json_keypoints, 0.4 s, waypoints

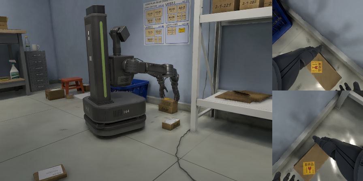R 632 11 181, -3 74 -67, 31 -63 -72, 31, tips 58 74 73, 28 113 88, 4 122 93, -18 114 89, -39 96 77. L 621 72 182, 28 -69 -67, -2 -70 72, 31, tips 58 -74 73, 27 -113 89, 5 -122 93, -18 -115 89, -39 -96 78. Base. Camera -638 -1471 673, 49 84 -22, 86 -51 -3
{"right": {"points": [636.2, -78.6, 260.9, 624.4, 26.8, 199.2, 640.1, -5.3, 162.6], "thumb": [57.8, 73.8, 73.1], "index": [27.7, 113.3, 88.5], "middle": [4.2, 121.9, 92.8], "ring": [-17.7, 114.3, 89.1], "little": [-39.3, 96.4, 77.5]}, "left": {"points": [587.7, 154.5, 261.7, 620.3, 53.7, 199.9, 621.3, 89.4, 163.3], "thumb": [57.5, -73.8, 72.8], "index": [27.4, -113.1, 88.6], "middle": [5.0, -121.9, 93.4], "ring": [-18.0, -114.6, 89.5], "little": [-39.1, -96.2, 77.9]}, "base": [0.0, 0.0, 0.000]}

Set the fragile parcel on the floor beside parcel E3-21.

{"right": {"points": [635.9, -75.3, 230.4, 624.6, 29.6, 168.1, 639.8, -1.6, 132.5], "index": [27.7, 112.3, 88.5], "middle": [4.2, 120.9, 93.8], "ring": [-17.7, 113.3, 90.1], "little": [-40.3, 96.4, 77.5]}, "left": {"points": [587.6, 152.5, 230.9, 620.5, 52.6, 168.2, 621.3, 86.7, 133.3], "thumb": [58.0, -73.6, 72.4], "index": [27.4, -110.1, 91.6], "middle": [5.0, -118.9, 95.4], "ring": [-18.0, -112.6, 90.5], "little": [-39.1, -94.2, 79.9]}}
